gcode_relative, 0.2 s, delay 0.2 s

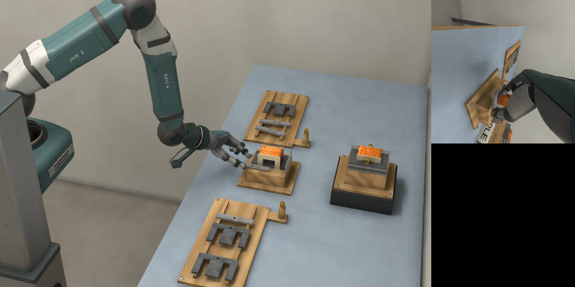R 407 -453 63, -4 -84 -54, 100 -1 -5, 22, tips 15 23 125, 15 76 125, 6 43 72. Base. Camera -943 -785 1082, 79 24 -57, 29 -96 0

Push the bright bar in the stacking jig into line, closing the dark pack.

G91 G1 X-2.2 Y1.0 Z3.4 A7.4 B-9.3 C-7.1 S43.2
